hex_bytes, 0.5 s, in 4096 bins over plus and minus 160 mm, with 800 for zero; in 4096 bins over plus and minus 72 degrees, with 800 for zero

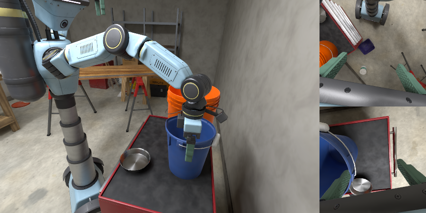R 108 359 424, 0 100 0, -15 0 -99, 104. L -352 -61 1093, 0 100 0, -52 0 86, 110. Camera 628, 1 45 89, 100 -3 0

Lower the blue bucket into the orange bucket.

85467D7FB8008008000DF800800800800800800000
